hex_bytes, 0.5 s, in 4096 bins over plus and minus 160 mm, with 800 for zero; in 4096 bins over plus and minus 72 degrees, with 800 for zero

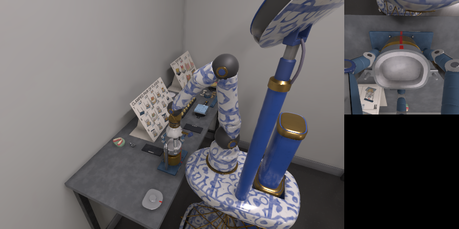R 12 778 796, -1 100 0, -81 -1 -58, 90, tips 0 -53 146, 45 26 146, -47 26 146. Base. Camera 902, 0 58 82, 100 0 0

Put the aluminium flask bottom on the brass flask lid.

7F37FF8378008008007898008008007F28127F38098137FE800800800
